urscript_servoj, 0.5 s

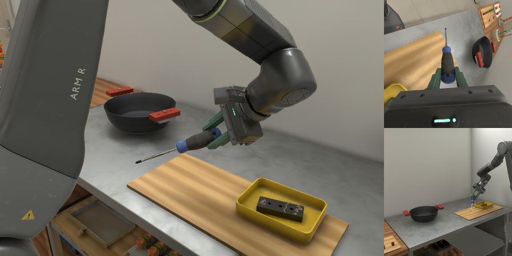R joints -43 35 83 46 76 -3, 322 393 1009, -55 45 -71, -27 71 65, 32. Torso joints 458. Base. Camera 295 -232 1312, -2 91 -41, 100 3 1
servoj([-0.7453, 0.6096, 1.4403, 0.8047, 1.3310, -0.0527])
rq_move(180)
set_torso([0.458])
set_base([0.000, 0.000, 0.0000])

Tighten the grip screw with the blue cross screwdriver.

servoj([-0.9377, 0.5952, 1.2188, 0.7369, 1.3529, -0.4874])
rq_move(203)
